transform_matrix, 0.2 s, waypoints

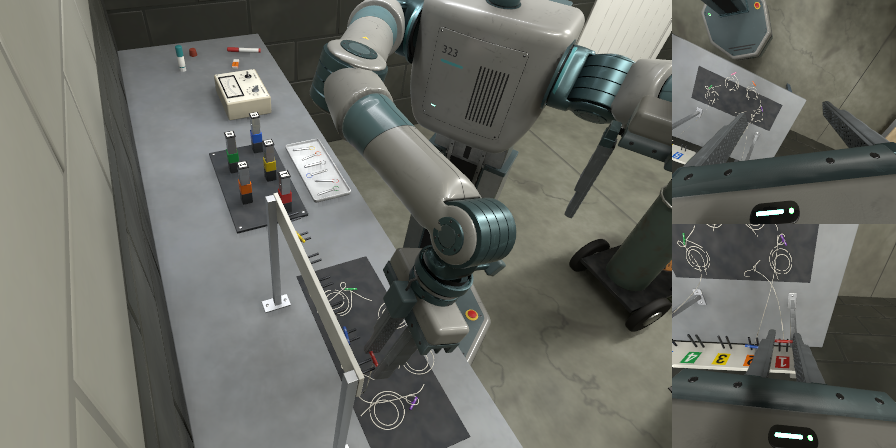R 725 131 312, 22 -19 -96, 66 75 0, 29. L 472 340 494, 0 0 -100, 0 100 0, 128. Camera 1043 225 921, -60 -34 -72, -54 84 5
right matrix: -0.720 0.657 0.223 0.725 0.629 0.754 -0.191 0.131 -0.293 0.003 -0.956 0.312; gripper: 0.029
left matrix: -1.000 0.001 -0.002 0.472 0.001 1.000 -0.002 0.340 0.002 -0.002 -1.000 0.494; gripper: 0.128

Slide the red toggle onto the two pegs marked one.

right matrix: -0.721 0.654 0.227 0.740 0.626 0.756 -0.191 0.120 -0.297 0.004 -0.955 0.307; gripper: 0.024
left matrix: -1.000 0.001 -0.001 0.472 0.001 1.000 -0.002 0.341 0.001 -0.002 -1.000 0.493
